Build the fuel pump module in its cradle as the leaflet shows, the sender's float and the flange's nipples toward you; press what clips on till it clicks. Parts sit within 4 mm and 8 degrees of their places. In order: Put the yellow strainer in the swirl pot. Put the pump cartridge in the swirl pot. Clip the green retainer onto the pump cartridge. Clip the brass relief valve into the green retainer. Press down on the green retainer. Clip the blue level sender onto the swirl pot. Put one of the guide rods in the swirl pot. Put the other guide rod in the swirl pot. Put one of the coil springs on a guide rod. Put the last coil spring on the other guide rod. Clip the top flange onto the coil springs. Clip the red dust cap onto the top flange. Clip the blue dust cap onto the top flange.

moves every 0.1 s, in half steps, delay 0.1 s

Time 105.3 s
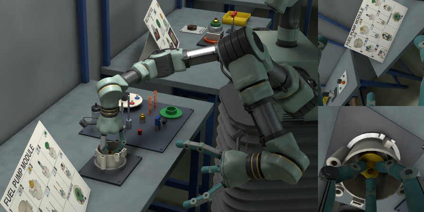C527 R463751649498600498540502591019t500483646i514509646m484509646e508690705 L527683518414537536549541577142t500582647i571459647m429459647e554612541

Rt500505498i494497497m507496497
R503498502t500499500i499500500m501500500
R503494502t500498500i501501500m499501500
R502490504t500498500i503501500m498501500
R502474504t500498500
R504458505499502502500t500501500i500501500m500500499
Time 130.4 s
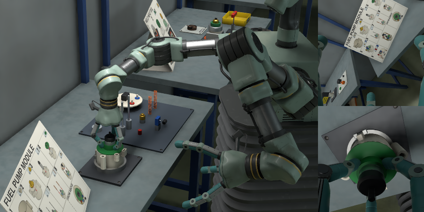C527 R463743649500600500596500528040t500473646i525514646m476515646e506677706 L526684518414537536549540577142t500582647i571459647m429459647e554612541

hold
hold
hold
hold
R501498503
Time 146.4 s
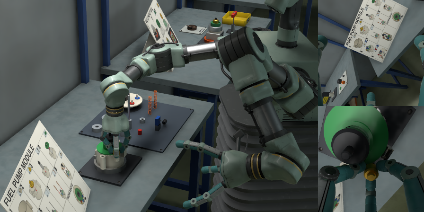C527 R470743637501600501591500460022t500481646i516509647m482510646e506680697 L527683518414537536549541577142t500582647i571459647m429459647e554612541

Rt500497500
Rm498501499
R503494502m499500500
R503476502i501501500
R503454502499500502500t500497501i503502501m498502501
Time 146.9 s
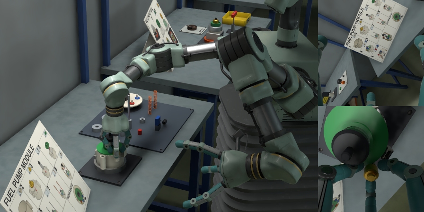C527 R470743637501600501591499460028t500478646i519510646m480511646e506680697 L526683518414537536549541577142t500582647i571459647m429459647e554612541

R506430509494496508500i503503501m498502501e496470527
R511416520490492518500t500497501m498502501e497472554
R523418545488488528500t500498500e501476593
R531426568486484534500m499501500
R543444590488482538500i501500500
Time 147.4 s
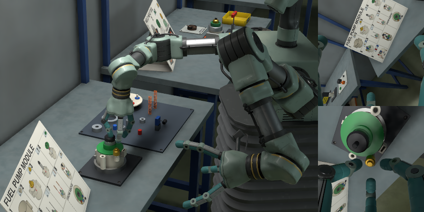C527 R472728641489599496593509464034t500475647i522513647m478512647e506674706 L526683518414537536549541577142t500582647i571459647m429459647e554611541

R550458604491480538500
R554472615498480535500
R555482621503480531500
R557494622509482523500
R557502622514482515500
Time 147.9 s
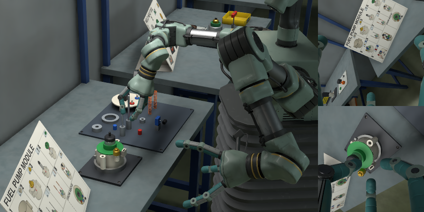C527 R482720665463592489591534478036t500474647i522513647m478513647e513672738 L527683519414537536549541577142t500582647i571459647m429459647e554612541

R554512622519482504500
R553520621522482496500
R551532620522482489500
R552540616520482482500
R547548608516482472500
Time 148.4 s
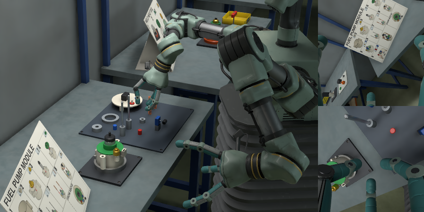C527 R494725692464593497593536496036t500474647i523513647m478513647e528670761 L527683519414537536549541577142t500582647i571459647m429459647e554612541

R541554599514482466500
R533562586510482461500
R529566574506482460500
R524562557502486465500
R518552541499488473500
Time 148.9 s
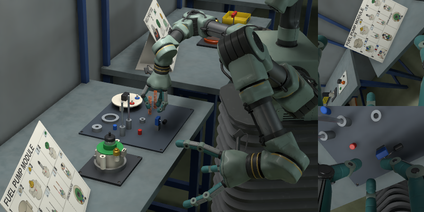C527 R503738713490600501599509512036t500474647i523513647m478513647e541672773 L527683519414537536549541577142t500582647i571459647m429459647e554612541

R511532522
hold
hold
R502496501500500500500
hold
R500498500
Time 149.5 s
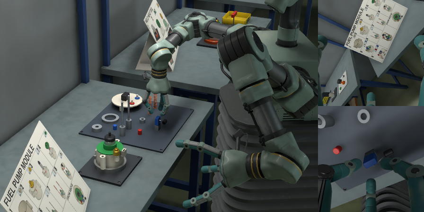C527 R505744717500600500599500516036t500474647i523513647m478513647e544674774 L527683519414537536549541577142t500582647i571459647m429459647e554612541

R501502498
R501518498
R501534498498498499500
R501544498
R501540498
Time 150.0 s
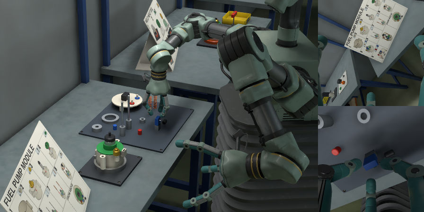C527 R505747716500600500599500516036t500474647i523513647m478513647e543675774 L527683519414537536549541577142t500582647i571459647m429459647e554612541

R500526500
R503510499
hold
Rt500505500i496498500m503498500
Ri495497500m504498500
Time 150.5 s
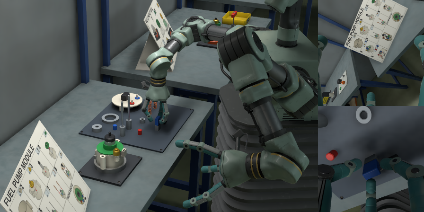C527 R505753716500600500599500517036t500474647i523513647m478513647e543678773 L526683519414537536549541577142t500582647i571459647m429459647e554612541

R502498501t500505500m504498500
Rt500505500i495497500m504497500
Rt500505500i495497500m504497500
Rt500505500i499500500m504497500
Rt500505500m504498500
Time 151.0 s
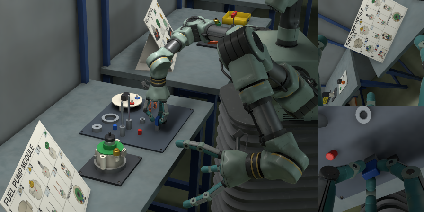C527 R505753716500600500599500517022t500482647i517510647m483510647e543678773 L527683519414537536549541577142t500582647i571459647m429459647e554612541

Rt500505500m505498500
Rt500501499i497498499m502499499
Rt500510495i484490492m513492493
Rt500519488i473484482m524485482
Rt500525484i467482475m531482475
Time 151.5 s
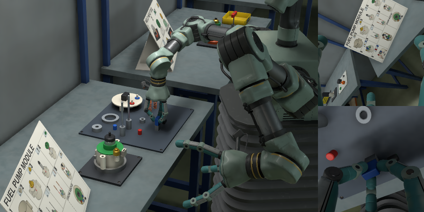C527 R505753716500600500599500517017t500486647i516509647m486508647e543678773 L526683519414537536549541577142t500582647i571459647m429459647e554612541

R503496499i469483477
R501486498
R500476500m529482477
R500462500
R502454501i470484478
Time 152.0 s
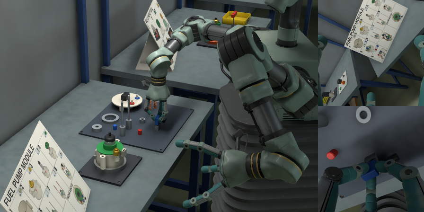C527 R505751716500600500599500517013t500488645i514508646m487508646e543678773 L526683519414537536549541577142t500582647i571459647m429459647e554612541

R502454501
R502462501
R503476499
hold
hold
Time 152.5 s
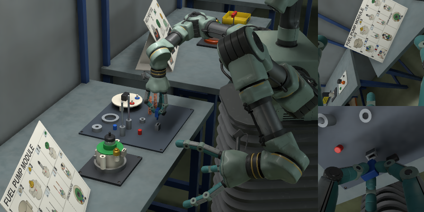C527 R505743716500600500599500517013t500488645i514508646m487508646e543674774 L527683519414537536549541577142t500582647i571459647m429459647e554612541

R502498501
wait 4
Ri470485478m529482476
hold
R501498498
hold
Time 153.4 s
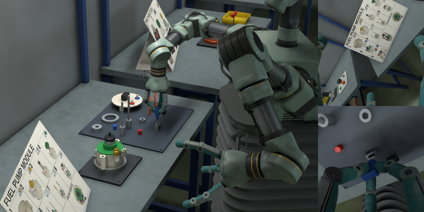C527 R505743716500600500599500517013t500488645i514508646m487508646e543674774 L527683519414537536549541577142t500582647i571459647m429459647e554612541

hold
R502498501
R499490494501502506500
R495474482501502513500
R488456460501502523500
R482442441502502533500
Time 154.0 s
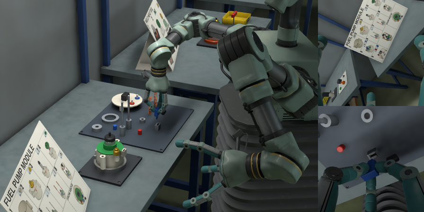C527 R504741715497600500599503516013t500488645i514508646m487508646e543673774 L526683519414537535549541577142t500582647i571459647m429459647e554612541

R476438423500502539500
R470438409496502541500
R465444399491502538500e438486443
R463450395487502530500
R460456392486500520500
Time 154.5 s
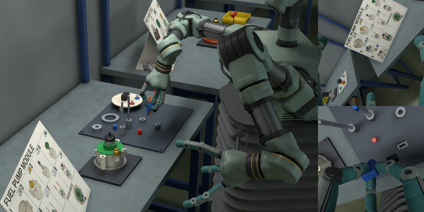C527 R497729698470595499594530514013t500488645i514508646m487507646e533670766 L527683519414537535549541577142t500582647i571459647m429459647e554612541

R458462391487500508500i469486478m530481475
R456466387488500496500
R454472386490502483500
R453478385494500474500
R453486385497500466500
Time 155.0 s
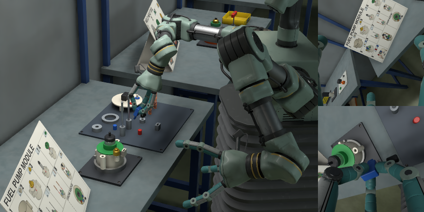C527 R487721673466594491593535510013t500488645i513509646m487507646e518669747 L526683519414537535549541577142t500582647i571459647m429459647e554612541

R454496391499500463500
R458510398503502461500
R468526420507502466500t500522486i471485479m530482475
R479542449505500475500
R491552477503500485500
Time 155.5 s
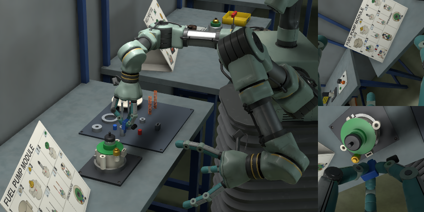C527 R477722648494599492599507510013t500488645i513509646m486507646e507667719 L526684518414537535549541577142t500582647i571459647m429459647e554612541

R498554496
R502544501
R501524503500500500500
hold
hold
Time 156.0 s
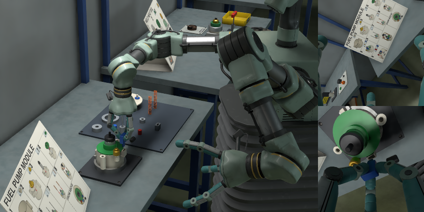C527 R475732645501600493600500510013t500488645i513509646m486507646e506673713 L527683519414537536549541577142t500582647i571459647m429459647e554612541

hold
R503496502
hold
hold
R502496504
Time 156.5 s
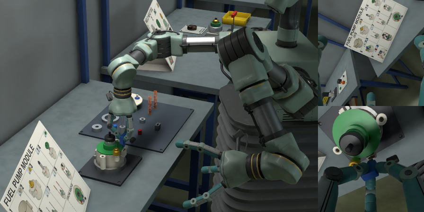C527 R475732645501600493600500510013t500488645i513509646m486507646e506673713 L527683518414537536549541577142t500582647i571459647m429459647e554612541

Ri471484479m531483475
hold
hold
R502508504500496500500
R504518505500494500500
R504526505500494500500
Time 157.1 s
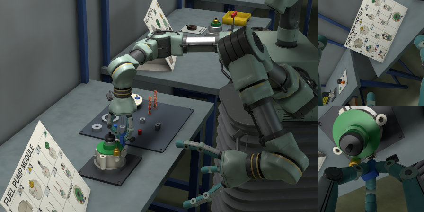C527 R475733645501600493599500510013t500488645i513508646m487507646e506673713 L527683518414537536549541577142t500582647i571459647m429459647e554612541

R503522502
R502514501
hold
hold
hold
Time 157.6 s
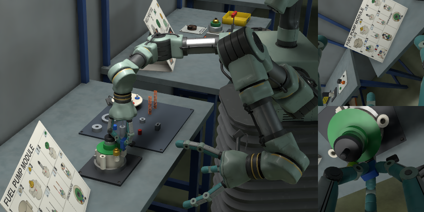C527 R476737646501600493599499513013t500488645i514508646m487507646e506676713 L527683518414537536549541577142t500582647i571459647m429459647e554612541

R502506504
R502516504
R502524504
R503524502
R503522502
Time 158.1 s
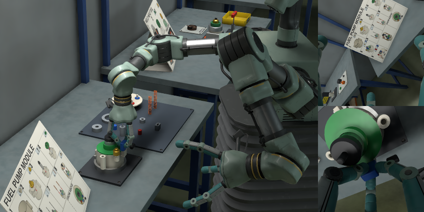C527 R475740646501600493599500513013t500488645i514508645m487507646e507678713 L527683518414537536549541577142t500582647i571459647m429459647e554612541

R503528502
R502528504t500523485i471482477m530483477
R502526504
R502514504
R502502504
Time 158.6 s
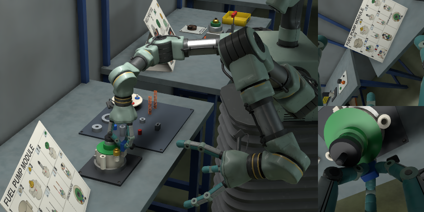C527 R476740645501600493599500513013t500488645i513508645m486507645e507678712 L527683518414537536549541577142t500582647i571459647m429459647e554612541

R502494504
R502486504
R502486504
R503486502
hold
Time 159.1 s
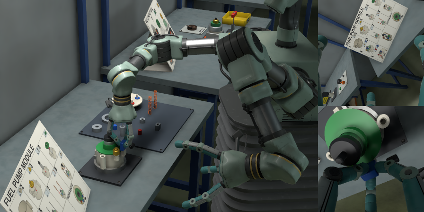C527 R475739646502600493599499513013t500488645i514508645m487507645e507677713 L526684518414537536549541577142t500582647i571459647m429459647e554612541

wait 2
R504496501
R504500501t500518490i477487485m523487485
R506502502t500506497i491495496m509495496
R506500502t500499500i501500500m499500500
Rt500498500i502501500m499501500
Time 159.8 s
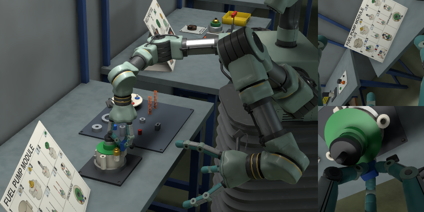C527 R476739645501600493599499513014t500487646i514508646m486507646e507677713 L527683518414537536549541577142t500582647i571459647m429459647e554612541

R503494502t500498499i502501499m498501499
R503478502t500499499
R502456504499500502500t500499499m499501499
R502436511497508508500
R503428524494518515500t500498500
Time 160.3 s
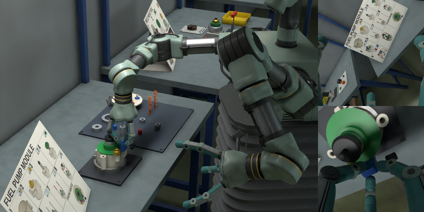C527 R476737645501600493599500513020t500484645i516509645m484508645e506675713 L526684518414537536549541577142t500582647i571459647m429459647e554612541

R502432543491526523500t500497501i501501501m499501501
R499440558491530528500t500497501
R497452571490534529500m499501501
R497458578491534528500t500498501i501501501
R497462585489536526500
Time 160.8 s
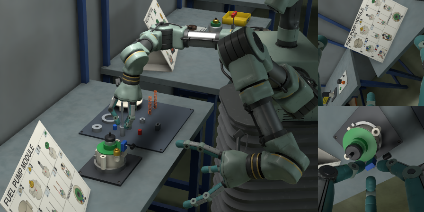C527 R475723654482598489598517494024t500480646i517510646m482510646e509670727 L527683519414537536549541577142t500582647i571459647m429459647e554612541

R496466587490536525500
R496470594491538523500
R494476600494538520500
R493482609494540513500
R491490615494542505500
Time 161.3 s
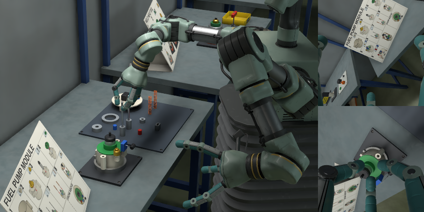C527 R474716674461592491587534465025t500479647i518510647m482510646e518669747 L527683518414537536549541577142t500582647i571459647m429459647e554612541

R489502614493544495500
R491512608495542489500
R493522588495536487500
R495524564496526488500
R498518535498516492500
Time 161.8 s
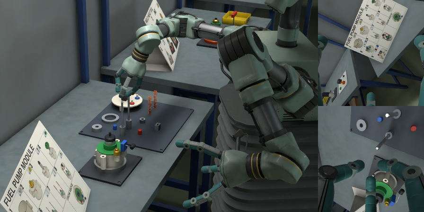C527 R472717699461592499572530438025t500479647i518510647m482510646e528670760 L527683519414537536549541577142t500582647i571459647m429459647e554612541

R500508514
hold
hold
hold
hold
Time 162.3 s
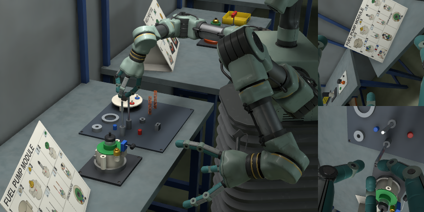C527 R471719703465594501569527432025t500479647i518510647m482510646e529671762 L527683519414537536549541577142t500582647i571459647m429459647e554612541

hold
R501498498
hold
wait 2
R503516499
R503536499
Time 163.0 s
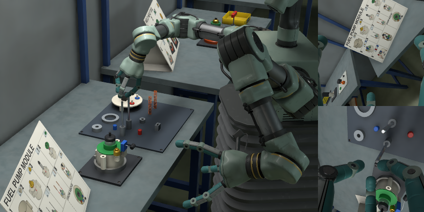C527 R471719703465594501569527433025t500479647i518510647m482510646e529671761 L527683519414537536549541577142t500582647i571459647m429459647e554612541

R503562499498498499500
R502574501
R502578501
R503574502
R502558501
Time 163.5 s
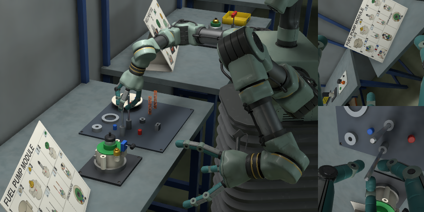C527 R471734703466594500570526433025t500479647i518510647m482510646e530679761 L526683519414537536549541577142t500582647i571459647m429459647e554612541

R504542501
R503522499
hold
R502500501
Rt500504500i496498500m503499500
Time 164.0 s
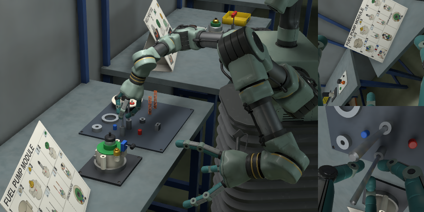C527 R471742703465594500570526433025t500479647i518510647m482510646e530684761 L527683519414537536549541577142t500582647i571459647m429459647e554612541

Rt500505500i496497500m504498500
Rt500505500i495497500
Rt500505500i495497500m504498500
Rt500505500i495497500m504498500
Rt500505500i495497500
Rt500505500i495497500m504498500
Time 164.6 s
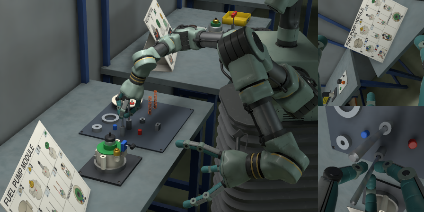C527 R471742703465594500570526433012t500487647i512507647m487507646e531684761 L527683519414537536549541577142t500582647i571459647m429459647e554612541

Rt500505500i495497499m504498500
Rt500501500i499500499m504498500
Rt500506497i492495495m507496496
Rt500511493i484491490m514492490
Rt500512493
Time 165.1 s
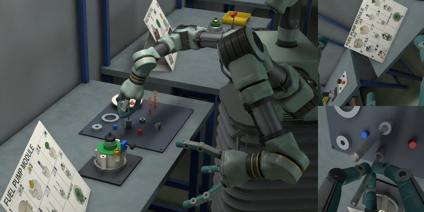C527 R471742703465594500570526433004t500490647i508504647m490506647e531684761 L527683519414537536549541577142t500582647i571459647m429459647e554612541

R502496501
R502484501i486493492m513492492
R502470501
R502452501
R502442501
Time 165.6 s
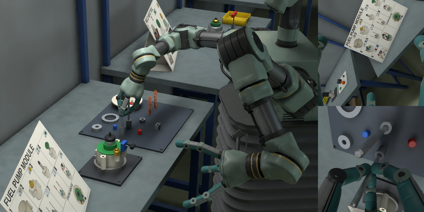C527 R471739703466594500570526433003t500491646i507504646m490506646e530683761 L526683519414537536549541577142t500582647i571459647m429459647e554612541

R500442500i485493491m514491491
R500452500t500512493i483492489m516490489
R502470501t500514492i482491488m518489488
Ri481490487m519489487
Rt500514492
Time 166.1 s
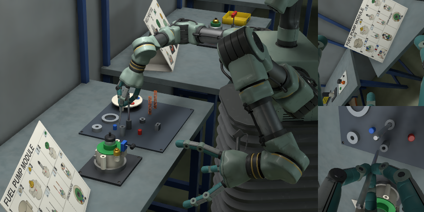C527 R471729703465594500570526433002t500492646i507504646m490506646e530677762 L527683519414537536549541577142t500582647i571459647m429459647e554612541

hold
hold
R501480491501500506500
R500460478499498512500
R496434456497494515500
R493422439495492514500t500512493i484492490m516490489
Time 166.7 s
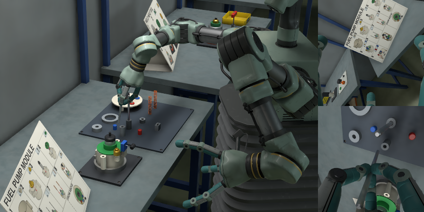C527 R471727701463593500569528433002t500492646i507504646m490506646e529676761 L526683519414537536549541577142t500582647i571459647m429459647e554612541

R488416422496492509500t500510495i487494492m514492491
R487422409494492505500
R484434399493490503500
R484446392493490500500
R483458387493490500500t500511494m515491491
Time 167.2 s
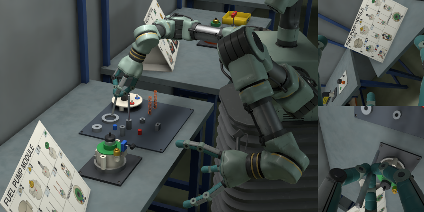C527 R467710684457590494571530436002t500491646i507504646m490506646e520669751 L526683519414537535549541577142t500582647i571459647m429459647e554612541

R481468383493490500500t500512493i484492490m516490489
R482484381493490500500t500510494i487494492m514492491
R482496381495490497500
R481514383500492490500
R482530388507492483500
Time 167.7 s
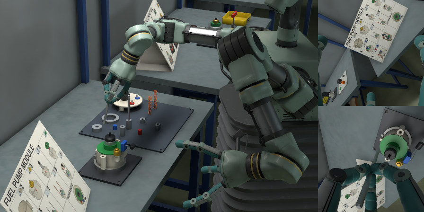C527 R463705657458590487576526441002t500491646i507504646m490506646e510666730 L527683518414537535549541577142t500582647i571459647m429459647e554612541

R482550405514492476500
R488564426518494474500t500511494i485493491m516490490
R493566457515496479500t500513493i483492489m518489488
R498556482509498487500t500514491i481491487m519488486
R501532498505498493500
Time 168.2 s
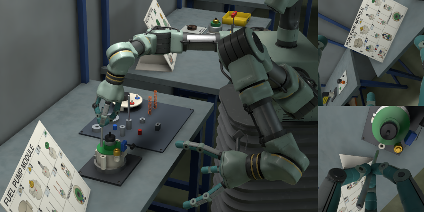C527 R459716637475597494583518447002t500492646i507504646m490505646e505667703 L526684518414537536549540577142t500582647i571459647m429459647e554612541

R502512504t499510495i487495492m514492491
hold
hold
hold
R503508502503500499500
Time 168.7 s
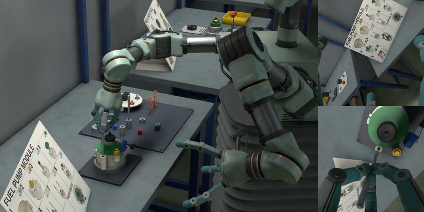C527 R459721636479598496584516448003t500491646i507504646m490506646e505669701 L527683519414537536549541577142t500582647i571459647m429459647e554612541

R502518504
R502524504
R502520504
R503512502
hold
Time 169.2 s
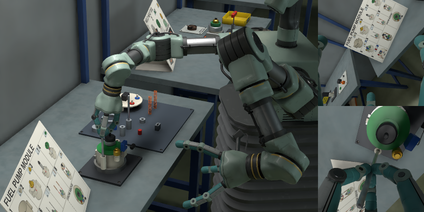C527 R459725636479598497584517448003t500492646i507504646m490506646e505671700 L527683518414537536549541577142t500582647i571459647m429459647e554612541

R503498502500500500500
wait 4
R502496504
hold
hold
R502510504
R502526504
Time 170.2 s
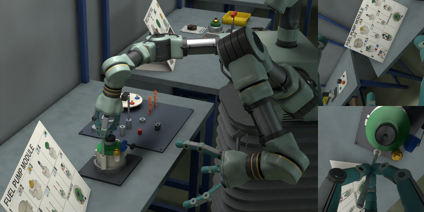C527 R459726636479598497584517448003t500492646i507504646m490506646e505672700 L527683518414537536549541577142t500582647i571459647m429459647e554612541

R502538504
R503540502
R503534502
R502524501
R502512501
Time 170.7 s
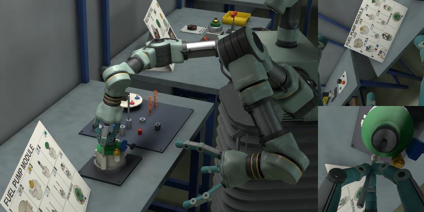C527 R459734637479598497584517448003t500492646i507504646m490506646e506677700 L526683518414537536549541577142t500582647i571459647m429459647e554612541

R503504502
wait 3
Rt499507496i491496495m511493493
Rt500502499i497498499m504498498
Rt500499500i501500500m499500500
Rt500498500i502501500m498501500
Rt500497500i503502500m497502500
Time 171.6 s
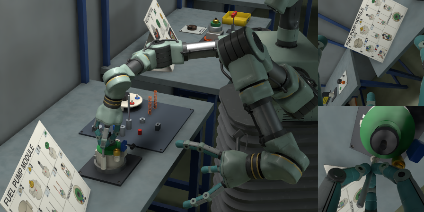C527 R459735637479598497584517448005t500490646i508504647m489506646e506678700 L527683518414537536549541577142t500582647i571459647m429459647e554612541

Rt500496500i503502500m497502500
Rt500494500i506504500m495503500
Rt500495500m498502500
Rm499501500
Ri502501500
